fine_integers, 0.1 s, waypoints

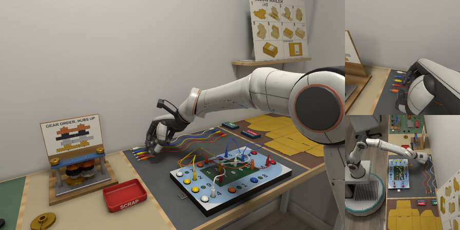R 778 57 31, 8 49 -87, 99 -16 1, 8, tips 25 46 154, 25 88 157, 9 62 106, -14 57 94, -30 56 84. Base. Camera 90 313 419, 84 -44 -31, -48 -88 -3
77791,5703,3133,-20924,-17923,-5630,816,2453,4571,15430,2506,8840,15681,915,6195,10565,-1387,5662,9375,-3010,5580,8449,0,0,0

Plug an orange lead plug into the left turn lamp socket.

77801,5675,1625,-20411,-17464,-6335,784,2451,4551,15434,2503,8820,15668,911,6208,10589,-1401,5698,9273,-3042,5591,8388,53,16,7
